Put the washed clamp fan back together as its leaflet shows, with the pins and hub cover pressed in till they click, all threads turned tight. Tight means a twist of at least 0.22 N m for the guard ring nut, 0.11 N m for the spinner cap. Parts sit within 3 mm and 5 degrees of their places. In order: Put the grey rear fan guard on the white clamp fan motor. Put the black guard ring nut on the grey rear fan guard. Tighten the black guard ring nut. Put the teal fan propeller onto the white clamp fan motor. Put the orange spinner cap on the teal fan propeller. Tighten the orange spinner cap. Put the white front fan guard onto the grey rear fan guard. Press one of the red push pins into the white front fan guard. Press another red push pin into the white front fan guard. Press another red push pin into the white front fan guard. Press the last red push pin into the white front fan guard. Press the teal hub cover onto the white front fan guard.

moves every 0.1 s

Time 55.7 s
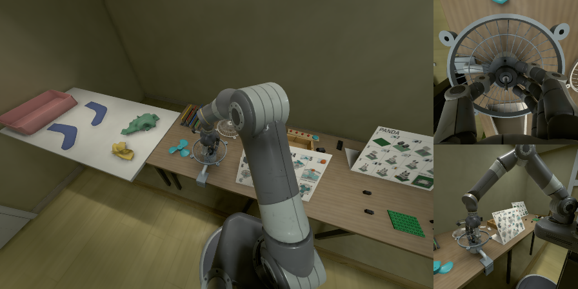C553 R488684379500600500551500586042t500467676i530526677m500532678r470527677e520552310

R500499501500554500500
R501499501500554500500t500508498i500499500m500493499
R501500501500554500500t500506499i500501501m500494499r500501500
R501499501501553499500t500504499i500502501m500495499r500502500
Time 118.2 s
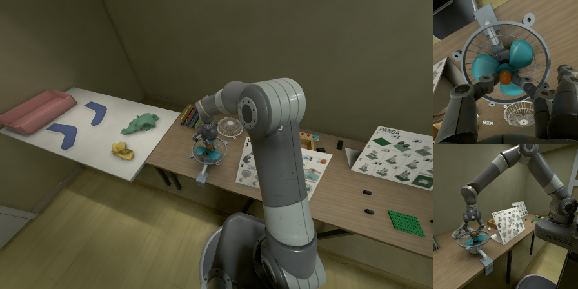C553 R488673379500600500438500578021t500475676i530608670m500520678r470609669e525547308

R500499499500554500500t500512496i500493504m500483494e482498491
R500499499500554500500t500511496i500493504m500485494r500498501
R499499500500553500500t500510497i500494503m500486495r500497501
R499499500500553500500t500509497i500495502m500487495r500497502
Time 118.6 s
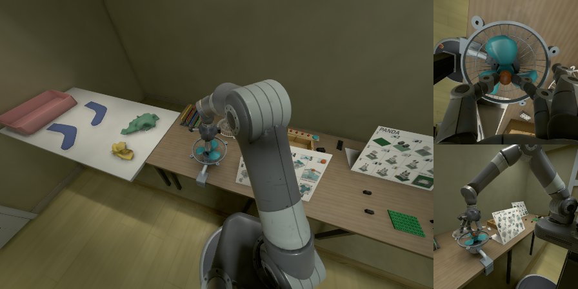C553 R488673379500600500516500599022t500475676i530600674m500520678r470604672e518547304

R499499500500553500500i500496502r500496502
R499499500500554500500i500496502m500488496r500496502
R499499500500554500500t500508497r500498501
R499500500500553500500m500488496r500497501
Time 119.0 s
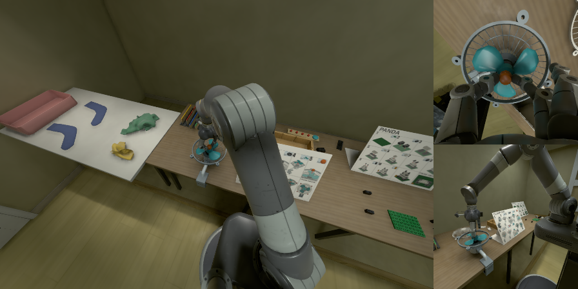C553 R488673379499600500584501554022t500475676i530596676m500521678r470600674e511548301

R499500500500553500500
R499500500500554500500
R499500500500554500500i500499500r500497501
R499499501500553500500
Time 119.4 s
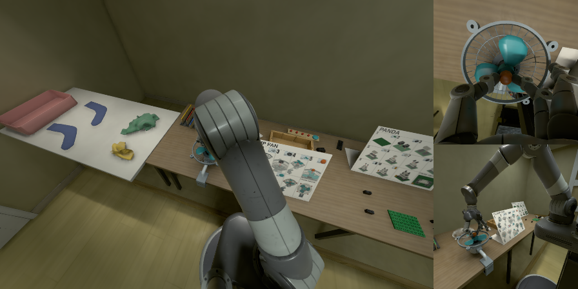C553 R488673379499600500599501483022t500476675i530595676m500521678r470597675e504550298

R500500501500553500500
R500500500500554500500t500509498m500485495r500498501
R500500500500554500500
R500500500499554500500t500508498
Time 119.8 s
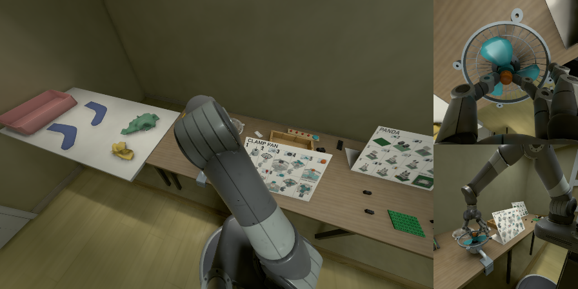C553 R488673379499600500554501416022t500477676i530594676m500522678r470595676e495553295

R500500500499554500500t500504499m500493498r500501500
R500500500500553499500t500500499m500501500
R500500500500539499500t500498500m500501500
R500500500500517500500t500497500m500502500
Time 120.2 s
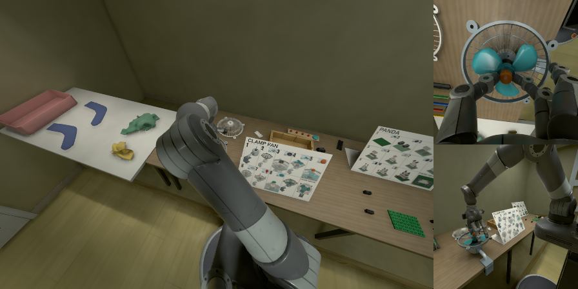C552 R488673379500600500480500402026t500475676i530594676m500524679r470596676e487558292

Rt500496500m500503500
Rm500503500
Rm500503499
R500500499500498500500i500512494r500512493
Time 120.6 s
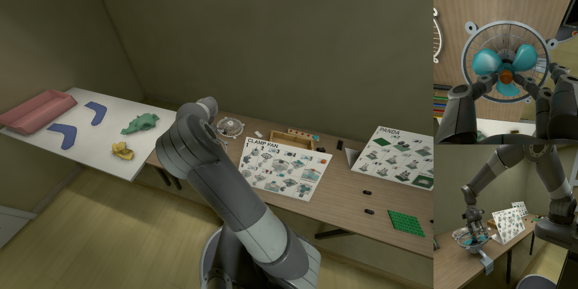C553 R488673379500600500479500402032t500472676i530594676m500527679r470596676e487558292

R500500499500482500500i500517491r500520488
R500500500500462500500t500499500i500520488r500522486
R501500501500452500500i500516489r500516489
R501500500500450500500i500513490r500510492
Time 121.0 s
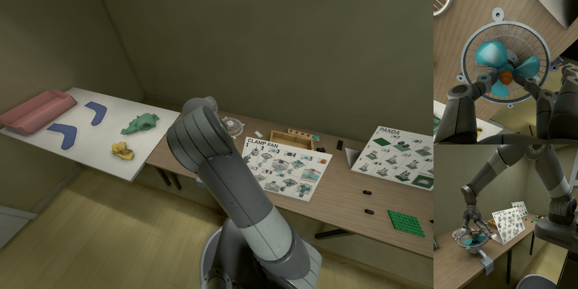C553 R488673379500600500537500407034t500471676i530617663m500528678r470620661e492555294

R500500500500450500500i500509493m500499500r500506495
R500499500500450500500i500506495
R500499500500450500500r500502498
R500500500500450500500
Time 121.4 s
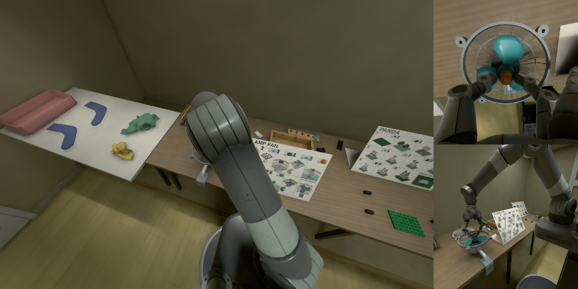C553 R488673379500600500592500460034t500470676i530624657m500527678r470624658e500551297

R500500500500450501500
R500499500500450501500
R501500500500450500500
R500500499500450500500
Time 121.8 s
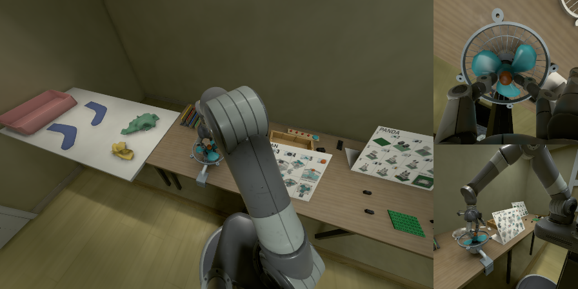C553 R488673379500600500593500537033t500470676i530625657m500527678r470624657e508549300

R500500499500451500500
R501499500500451500500
R500499500500450500500
R500500500500450500500
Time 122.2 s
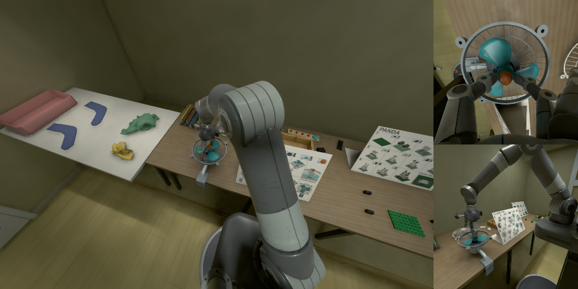C553 R488673379500600500549499587033t500470676i530625657m500527678r470624657e515547303

R500500500500450500500e512499505
R501500500500450500500
R500500499499450500500
R500500500499450500500
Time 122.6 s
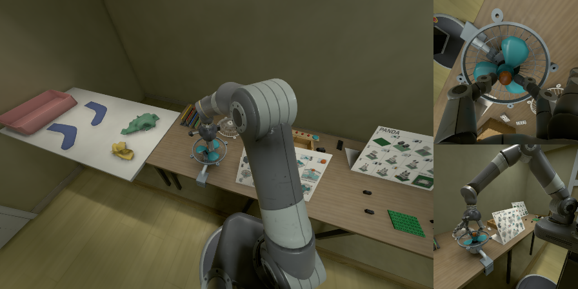C552 R488673379500600500473500596033t500470676i530625657m500527678r470624657e521547305

R501500500500450500500
R501500500500451500500
R500499500500451500500
R500500500500450500500
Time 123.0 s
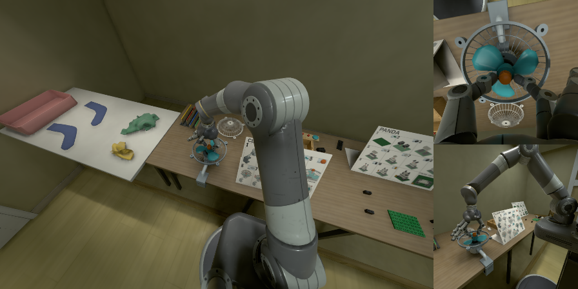C553 R488673379500600500409500541033t500470676i530625657m500527678r470624657e527547308

R500500500500450500500
R500500500500450500500
R500500500500451500500
R501500500500451500500t500503500m500498500
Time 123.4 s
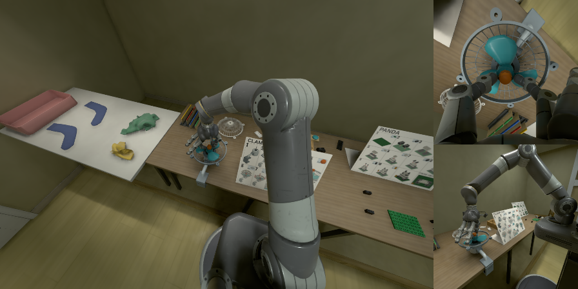C553 R488673379500600500406500465033t500470676i530625657m500527678r470624657e533548311

R501500500500450500500t500505500m500495500
R500500500500453500500t500505500
R500500500500486500500t500505500m500495500
R500500500500529500500t500506498i500499501m500492497r500499501
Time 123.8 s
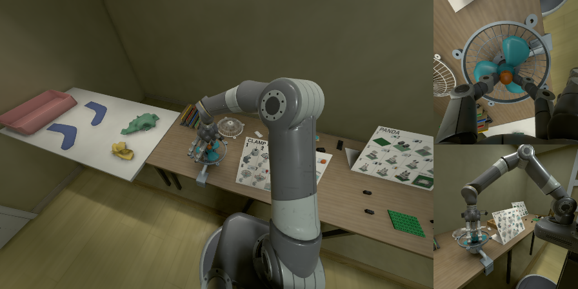C553 R488673379500600500426500433025t500475676i530625657m500523678r470624657e538550313

R499500499500550500500t500513495i500494505m500479492r500494505e483495493
R500500499500554500500t500519492i500493506m500471487r500493506
R500499500500554500500t500517493i500492506m500475489r500492506
R500499500500554500500i500492506m500476490r500492506
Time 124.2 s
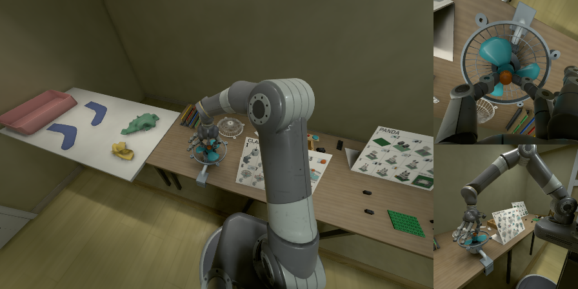C553 R488674379500600500400500510021t500477675i530617663m500521677r470617663e531548310

R500499500500554500500t500516495i500492506m500477491r500492506
R499499500500554500500i500492505r500492505
R499499500500554500500t500515494i500492505m500478491r500492505
R499499500500553501500t500515495i500492505m500479492r500492505
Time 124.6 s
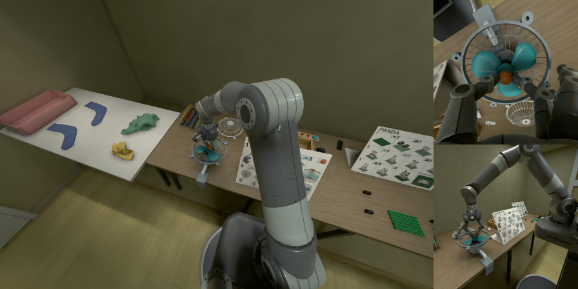C553 R488674379500600500441500581021t500476676i530607670m500520677r470607670e524548307

R499499500500554501500t500514495i500492505m500481493r500492505
R499499500500554500500i500492505r500492505
R499499500500553500500t500513495i500494503m500482493r500493504
R499499500500553500500
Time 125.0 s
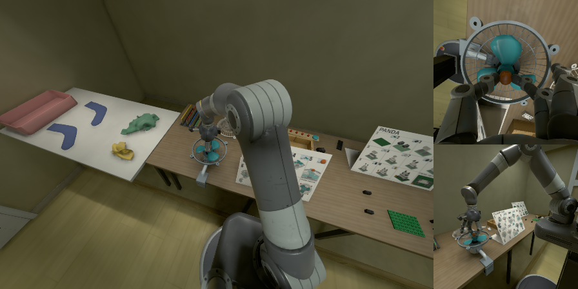C553 R488674379499600500520500598021t500476676i530598675m500521677r470598675e518547305

R499499500500554500500t500512496i500498501m500483494r500498501
R499499500500554500500i500497501
R499499500500553500500e480503491
R499500501500553500500
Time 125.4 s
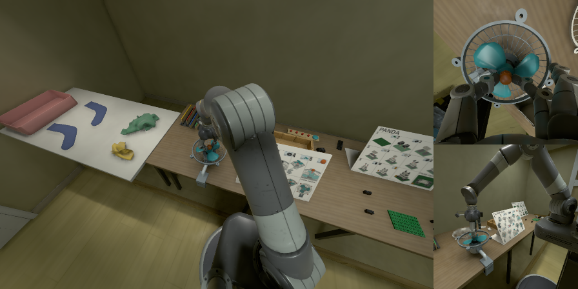C553 R488674379499600500586501551021t500476676i530595676m500521678r470597676e511548301

R499500501500554500500
R499500501500554500500m500484494r500499500
R499500501500554500500t500511496
R500500501500553500500r500499500
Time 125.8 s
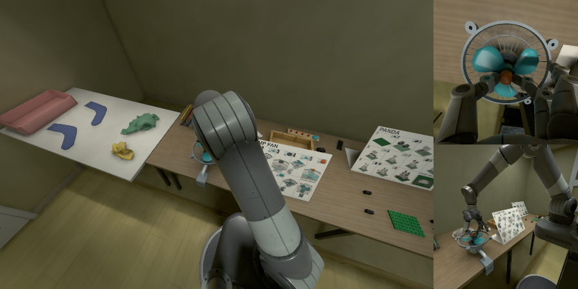C552 R488674379499600500595501470022t500477675i530595676m500522678r470596676e503550298

R500500501500553500500r500498500
R500500501500554500500
R500500500500554500500
R500500500500554500500t500509497m500485495
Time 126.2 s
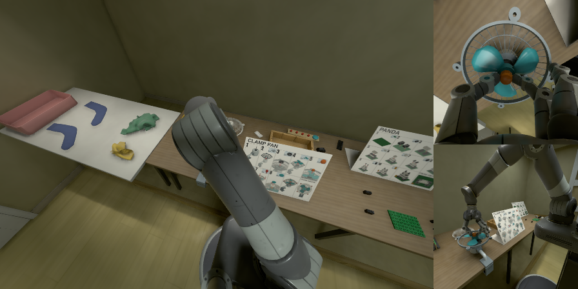C553 R488674379499600500542501409022t500477675i530595676m500522678r470594676e494553294

R500500500499554500500t500504499m500494498
R500500500500552500500t500499500m500501500
R500500500500535500500t500498500m500502500
R500500500500513500500t500497500m500503500
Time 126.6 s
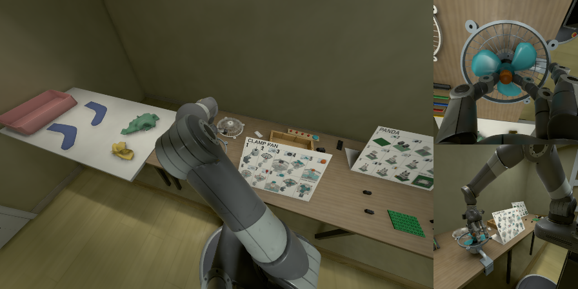C552 R488673379499600500480500402026t500475676i530595676m500524678r470594676e486558292

R501500500t500497500m500503500
Rt500497500
Ri500507497r500507497
Rt500498500i500517491m500501500r500519490
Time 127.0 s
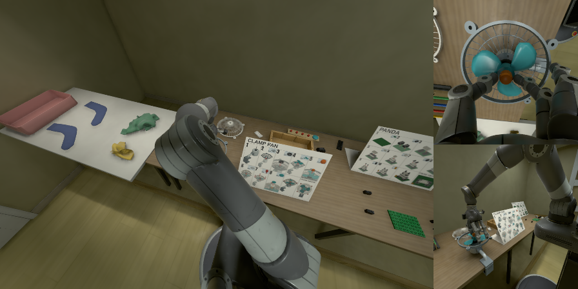C553 R488674379499600500480500402031t500472676i530598675m500526678r470598675e486559292

R500500500500491500500i500520488m500501500r500518490
R500500500500470500500i500519487r500516490
R501499500500452500500i500514489r500513491
R501499500500447500500i500509493r500511492
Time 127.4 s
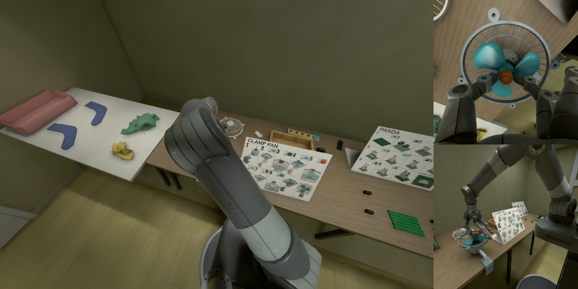C553 R488674379500600500522500402033t500471676i530619662m500527678r470617663e491556293

R500499500500447500500i500505496r500507494
R500500500500446500500i500503498r500503497
R500500500501446500500r500502498
R500499500500447500500
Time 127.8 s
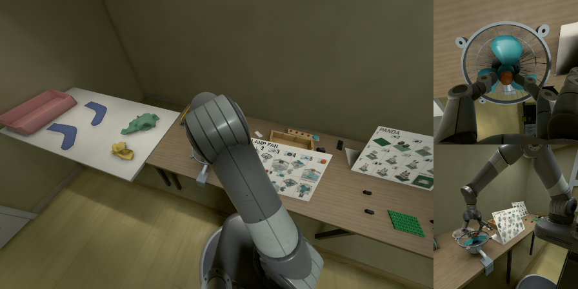C553 R488674379500600500587500451033t500471676i530625657m500527678r470624658e500551297

R500499499500447500500
R500499500500447501500i500501499
R501499500500447500500
R501499500500447500500
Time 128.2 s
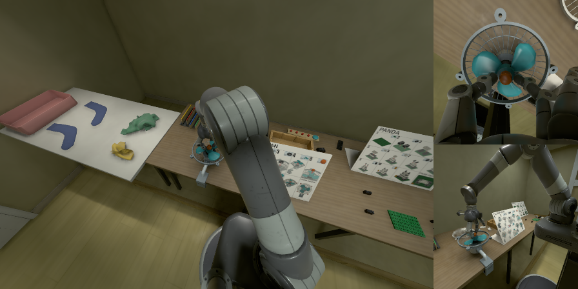C553 R488673379500600500591500541033t500471676i530623659m500527678r470625657e508548300

R500500500500447500500i500502498
R500500500500447500500
R500499499500447500500
R500499499500447500500
